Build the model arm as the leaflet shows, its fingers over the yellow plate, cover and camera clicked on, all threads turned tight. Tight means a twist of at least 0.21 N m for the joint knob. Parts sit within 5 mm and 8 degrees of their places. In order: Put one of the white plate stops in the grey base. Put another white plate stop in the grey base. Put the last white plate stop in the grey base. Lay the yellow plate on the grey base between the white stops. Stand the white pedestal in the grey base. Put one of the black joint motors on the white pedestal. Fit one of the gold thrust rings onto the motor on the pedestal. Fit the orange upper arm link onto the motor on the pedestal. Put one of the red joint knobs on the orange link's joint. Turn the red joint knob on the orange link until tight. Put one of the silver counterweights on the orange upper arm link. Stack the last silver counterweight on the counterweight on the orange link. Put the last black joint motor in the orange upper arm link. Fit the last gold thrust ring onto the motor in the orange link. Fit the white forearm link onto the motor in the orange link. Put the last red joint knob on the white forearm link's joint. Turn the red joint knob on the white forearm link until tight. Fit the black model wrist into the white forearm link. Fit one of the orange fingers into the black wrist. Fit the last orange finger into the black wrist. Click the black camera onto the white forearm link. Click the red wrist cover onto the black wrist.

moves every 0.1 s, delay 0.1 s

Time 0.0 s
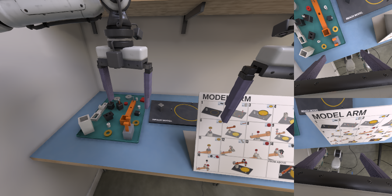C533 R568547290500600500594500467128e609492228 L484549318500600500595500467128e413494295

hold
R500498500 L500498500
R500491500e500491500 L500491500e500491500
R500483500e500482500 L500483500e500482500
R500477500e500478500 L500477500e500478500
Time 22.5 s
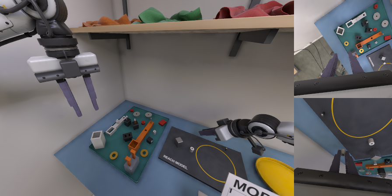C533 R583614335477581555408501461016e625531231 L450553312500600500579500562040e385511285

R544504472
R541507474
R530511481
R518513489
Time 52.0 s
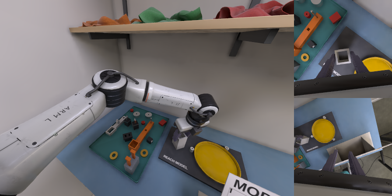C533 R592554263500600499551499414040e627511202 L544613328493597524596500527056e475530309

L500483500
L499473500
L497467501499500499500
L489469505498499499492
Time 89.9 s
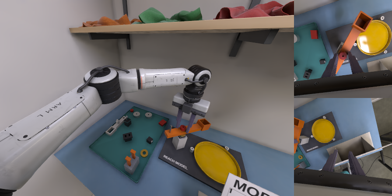C533 R592554263500600499551499414040e627511202 L544595328500600500566500425037e470529311

L500500500500529499500
L500500501500510500500
hold
hold
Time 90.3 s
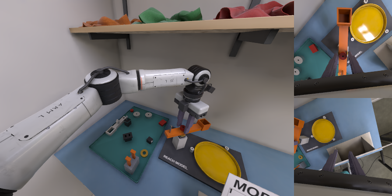C533 R592554263500600499551499414040e627511202 L544595328500600500544500410037e470530311

L500500499500477500500
L500500499500454500500
L500500500500447500500
L500500500500447500500e499494499
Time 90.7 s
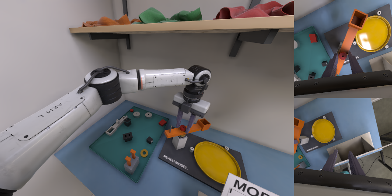C533 R592554263500600499551499414040e627511202 L544595328500600500579500438037e470529311

L500499500500446500500
L500499500500446500500
L500500500500447500500
L500500500500447499500
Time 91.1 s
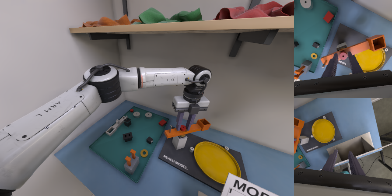C533 R592554263500600499551499414040e627511202 L544595328500600500599500516037e471527311

L500500500500447499500
L500500500500447500500
L500500500500446500500
L500500500500446500500e501493498
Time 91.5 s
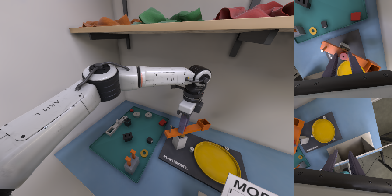C533 R592554263500600499551499414040e627511202 L544595328500600500555500583037e470526310

L500500501500447500500
L500499501500447499500
L500500500500447499500
L500500500500447500500
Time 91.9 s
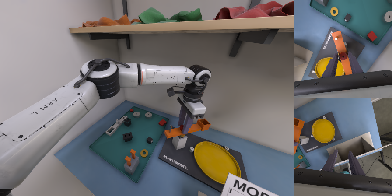C533 R592554263500600499551499414040e627511202 L544595328500600500467500594037e470523310

L500500500500447500500
L500499500500447500500
L499500500500447500500e501492497
L500500500500446500500
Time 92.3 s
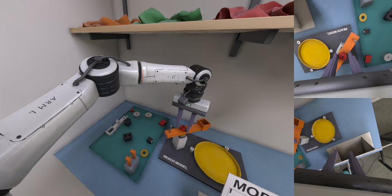C533 R592554263500600499551499414040e627511202 L544595328500600500413500549037e471521309

L500499500500446500500
L500500500500447500500
L500500500500447499500
L500500499500447499500
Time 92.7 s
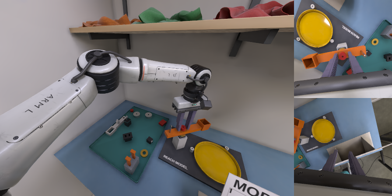C533 R592554263500600499551499414040e627511202 L544595328500600500409500459037e472517308

L500500500500447500500
L501500500499447500482
L500500500499447500500e504490494
L499500500500450500500
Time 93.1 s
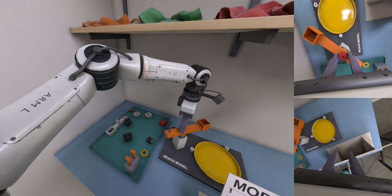C533 R592554263500600499551499414040e627511202 L544595328500600500468500405037e473514306

L500499500500469500500
hold
hold
hold
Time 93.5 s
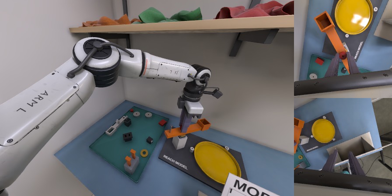C533 R592554263500600499551499414040e627511202 L544595328500600500494500400027e473512305

L500500500500500500492
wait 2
L500500499500523500500
L500500499500546500500
L500500500500553500500
L500500500500553500500
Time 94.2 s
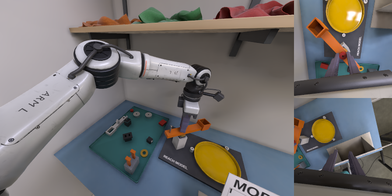C533 R592554263500600499551499414040e627511202 L543595328500600500461500408027e473514306

L500500500500553500500
L500500499500553500500
L500500499501553500500
L500500499500553500500
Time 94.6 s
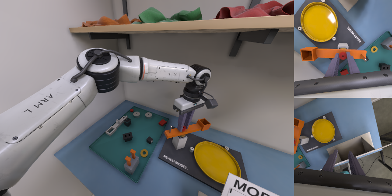C533 R592554263500600499551499414040e627511202 L544595328500600500403500476027e472518308

L500500500500553500500
L500500500500553500500
L499500499500553500500
L499500499500553500500
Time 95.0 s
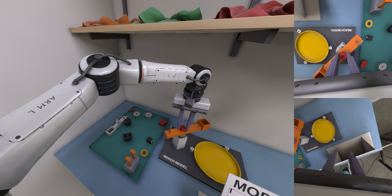C533 R592554263500600499551499414040e627511202 L544595328500600500411500545027e471521309

L499500500500553500500
L499500500499553500500
L499500500499553500500
L499500500500553500500
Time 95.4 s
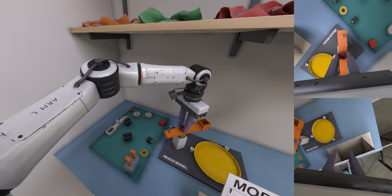C533 R592554263500600499551499414040e627511202 L544595328500600500482500598027e471524310

L499500500500553500500e499500500
L499500500500553500500
L499500500500553500500
L499500500500553500500
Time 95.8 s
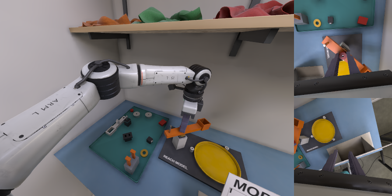C533 R592554263500600499551499414040e627511202 L544595328500600500552500586027e470524310

L500500501500553500500
L500500501500553500500
L500500500500554500500
L500500500501554500500
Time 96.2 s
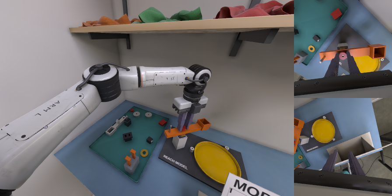C533 R592553263500600500551499414040e627511202 L544595328500600500598500521027e470527311

L500500500500553500500
L500500501500553500510
L500500501500553500500
L500500500500549500500
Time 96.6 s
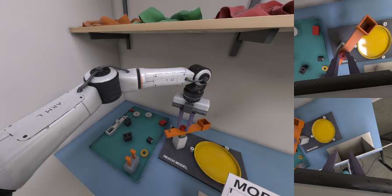C533 R592553263500600500551499414040e627511202 L543595328500600500582500442027e470529311

L500500500500530500500
L500500500500511500500
hold
hold
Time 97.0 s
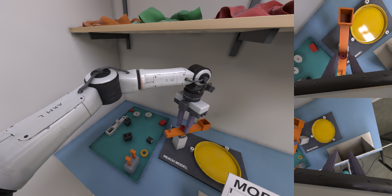C533 R592553263500600499551499414040e627511202 L543595328500600500546500411037e470529311

hold
hold
L501500500500477500500
L501500500500454500500
L500500500500447500500
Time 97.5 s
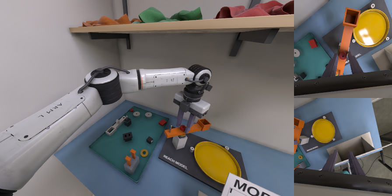C533 R592553263500600499551499414040e627511202 L544595328500600500566500425037e471529311

L500500500500447500500e498494499
L500500500500447500500
L500500500500447500500
L500500500500447500500
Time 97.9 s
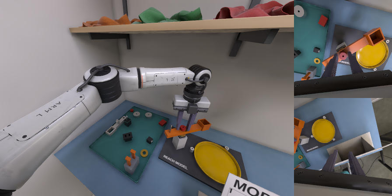C533 R592554263500600500551499414040e627511202 L544595328500600500600500507037e471527311

L500499500500447499500
L500499500500447499500
L499500500500447500500
L500501500500447500500
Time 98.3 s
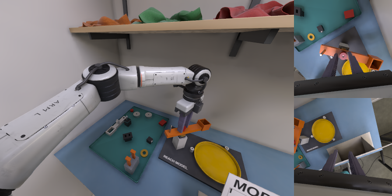C533 R592554263500600499551499414040e627511202 L544595328500600500571500571037e470526311

L500500500500447500500e501493498
L500500500500447500500
L500499500500447500500
L500500500500446500500
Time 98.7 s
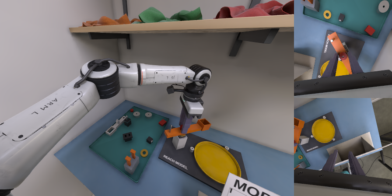C533 R592553263500600499551499414040e627511202 L544595328500600500496500600037e471524310

L500500500500446500500
L500500500500447499500
L500500500500447499500
L500500500500447500500
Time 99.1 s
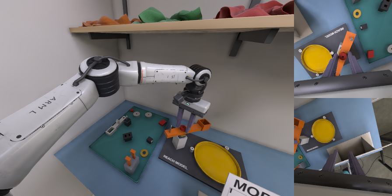C533 R592553263500600499551499414040e627511202 L543595328501600500418500557037e471521309

L500500500500447500500
L500500500500447500500e502492497
L500500501500447500500
L500500500500447500500
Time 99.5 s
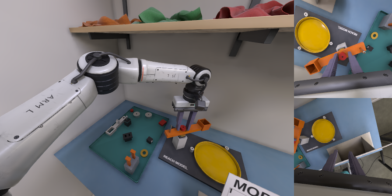C533 R592554263500600499551499414040e627511202 L543595328500600500401500489037e471519308

L500500500499447500500
L500500500499447500500
L500500500500447500482
L500499500500447500500
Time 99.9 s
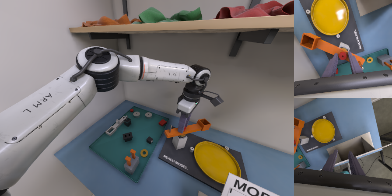C533 R592554263500600499551499414040e627511202 L544595328500600500441500419037e472517307

L500500500500451500500e504490494
L500500500500470500500
L500500499500490500500
hold
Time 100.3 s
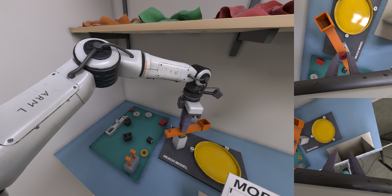C533 R592553263500600499551499414040e627511202 L543595328500600500494500400027e473513305

hold
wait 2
L500500500500523500500
L500500499500546500500
L500500500500553500500
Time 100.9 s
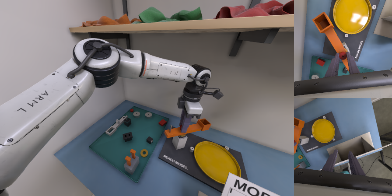C533 R592553263500600499551499414040e627511202 L544595328500600500470501405026e473514306

L500500500500553500500
L500500500500553500500
L500500500500553500500
L500500499500553500500
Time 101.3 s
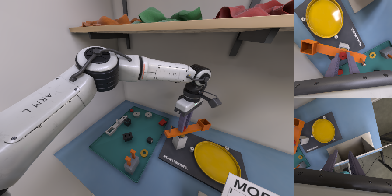C533 R592553263500600499551499414040e627511202 L544595328501600500415501448026e472517307

L500500499500553500500
L500500500500553500500
L500500500500553500500
L499500500501554500500
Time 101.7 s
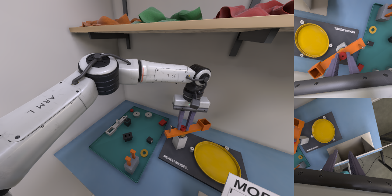C533 R592553263500600499551499414040e627511202 L544595328500600500404500526026e471520309

L499500500501554500500
L499500500500553500500
L499500500500553501500
L499500500500553500500
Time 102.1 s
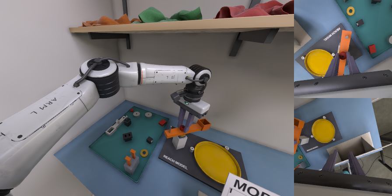C533 R592553263500600499551499414040e627511202 L544595328501600500454500589026e470523310

L499500500500553500500e499502501
L499500500501553500500
R500500500 L499500500501553500500
L499500500500553500500
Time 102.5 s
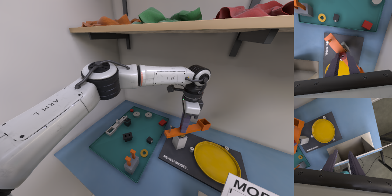C533 R592554263500600500551499414040e627511202 L544595328501600500534500594026e470525310

L499500501500553500500
L499500501501553500500
L499500501501553500500
L500500501501554500500
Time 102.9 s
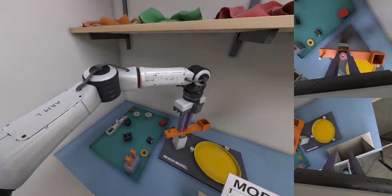C533 R592554263500600499551499414040e627511202 L544595328500600500592500540026e470527311

L500500501501554500500
L500500500500553500500
L500500500500553500511
L500500500500553500500
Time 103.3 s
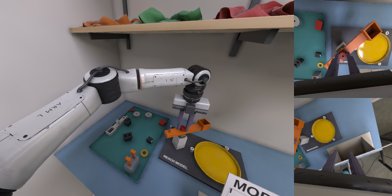C533 R592554263500600499551499414040e627511202 L544595328500600500591500459026e470529311

L500500500500550500500
L500500500500531500500
hold
hold
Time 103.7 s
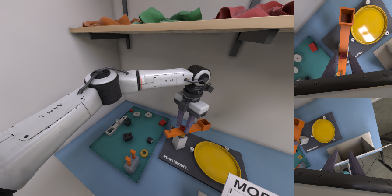C533 R592554263500600499551499414040e627511202 L543595328500600500545500411037e470530311

hold
hold
hold
L501500500500477500500
L501500500500455500500e502495499
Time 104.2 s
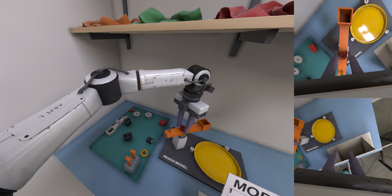C533 R592554263500600499551499414040e627511202 L543595328500600500550500413037e470530311

L500500500500448500500
L500499500500447500500
L500499500500447500500
L500500500500447500500
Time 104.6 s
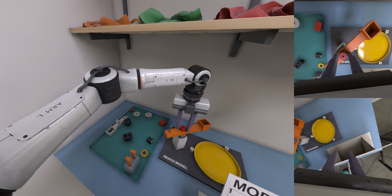C533 R592554263500600499551499414040e627511202 L544595328500600500599500485037e470528311

L500501500500447500500
L500500500500447500500
L500500500500447499500e499492499
L500500500500447499500
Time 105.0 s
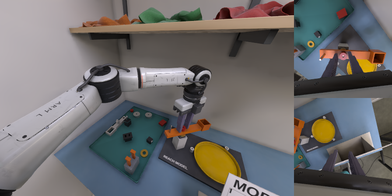C533 R592554263500600499551499414040e627511202 L544595328500600500578500562037e470526310

L499499500500446500500
L500500500500446500500
L501500500500447500500
L500500500500447500500
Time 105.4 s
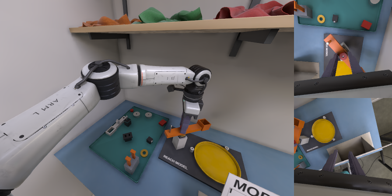C533 R592554263500600499551499414040e627511202 L544595328500600500517500599037e471524310

L500500500500447499500
L500500500500447499500
L499500500500447500500
L500500500500447500500
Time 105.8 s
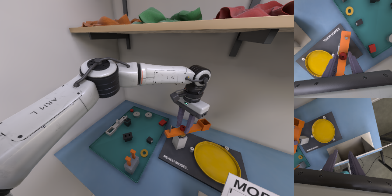C533 R592554263500600499551499414040e627511202 L544595328500600500440500580037e471523310

L500500500500447500500
L500500500500447500500
L500499500500447500500e502490496
L500500500500447500500
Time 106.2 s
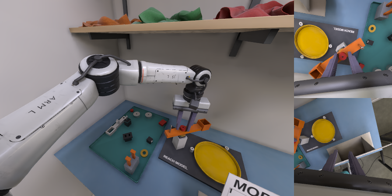C533 R592554263500600499551499414040e627511202 L544595328500600500401500510037e471521309

L500500500500447500500
L500500500500447500500
L500500500500447500500
L500500500500447500482
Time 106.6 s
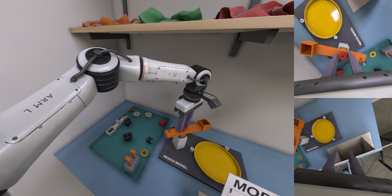C533 R592554263500600499551499414040e627511202 L544595328500600500432500427037e472516307

L500499500500447499500
L500500500500451500500
L500500500499470500500
L500500500500490500500
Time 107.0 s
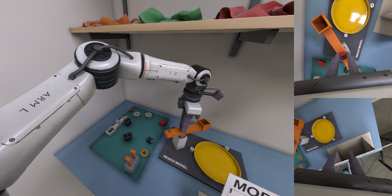C533 R592554263500600499551499414040e627511202 L544595328500600500492500400027e473514306

L500500499500498500492
hold
hold
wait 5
L500500499500523500500
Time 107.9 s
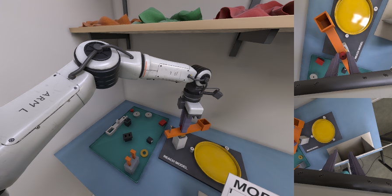C533 R592554263500600499551499414040e627511202 L544595328500600500494500400027e473514306

L500500499500546500500
L500500499500553500500
L500500499499553500500
L500500499499553500500
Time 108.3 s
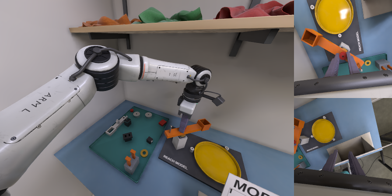C533 R592554263500600499551499414040e627511202 L544595328500600501434501425027e472516307

L500500499500554500500
L500500499500554500500
L500500499500553500500
L500500499500553500500
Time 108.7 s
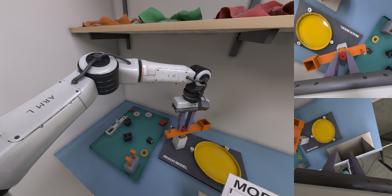C533 R592554263500600499551499414040e627511202 L544595328500600500400500498027e471519308

L500500499500553500500
L500500500500553500500
L500500500500553500500
L499500500500553500500e498502501
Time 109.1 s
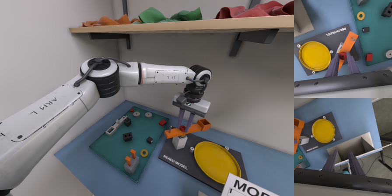C533 R592554263500600499551499414040e627511202 L544595328500600500430500571027e471522309

L499500500500554500500
L500500500500554500500
L500500500500553500500
L499500500500553500500
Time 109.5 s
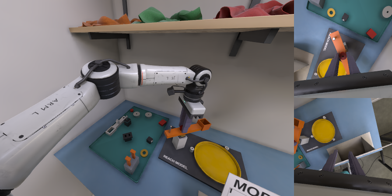C533 R592553263500600499551499414040e627511202 L544595328500600500515500599027e471525310

L499500500500553500500
L500500500500553500500
L500500500500553500500
L500500500500554500500
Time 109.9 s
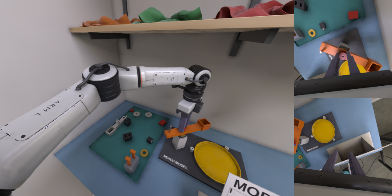C533 R592553263500600499551499414040e627511202 L544595328500600500576500565027e470526310

L500500500500554500500
L500500500501553500500
L500500500501553500500
L500500500500553500500
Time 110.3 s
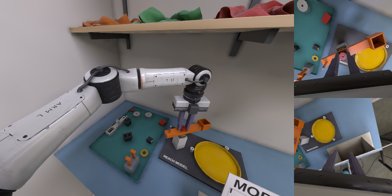C533 R592553263500600499551499414040e627511202 L544595328500600500597500478027e470529311

L500500500500553500510
L500500499500554500500
L500500499500550500500e498498500
L500500499500531500500
